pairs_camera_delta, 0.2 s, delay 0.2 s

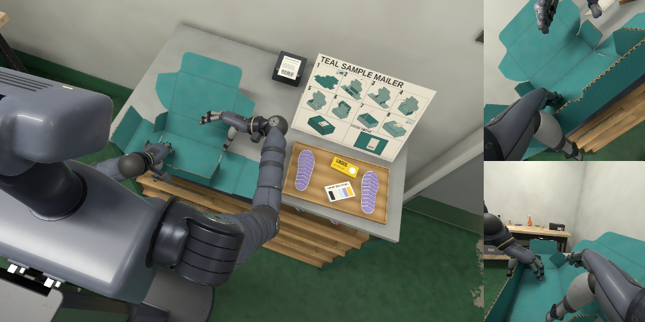R -97 -87 1058, -69 48 54, -62 -78 -10, 96, tips 15 -12 123, 21 106 124, 4 106 125, -12 107 122, -28 104 102. L -279 14 1119, -8 42 91, -39 83 -41, 96, tips 15 12 123, 21 -106 124, 4 -106 125, -13 -107 122, -28 -103 103. Base. Camera 1856, 10 -46 -88

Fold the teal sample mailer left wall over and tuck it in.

R: position x=+18 y=-8 z=+8 rotation rx=-13.5 ry=-8.7 rz=+12.2 thumb thumb_x=+0 thumb_y=+0 thumb_z=+0 index index_x=+0 index_y=+0 index_z=+0 middle middle_x=+0 middle_y=+0 middle_z=+0 ring ring_x=+0 ring_y=+0 ring_z=+0 little little_x=+0 little_y=+1 little_z=+0 | L: position x=-2 y=+5 z=+9 rotation rx=-2.4 ry=-0.9 rz=+0.4 thumb thumb_x=+0 thumb_y=+0 thumb_z=+0 middle middle_x=+1 middle_y=-2 middle_z=+2 little little_x=+0 little_y=-2 little_z=-1 | base forward=+0 left=+0 turn_left=+0.0
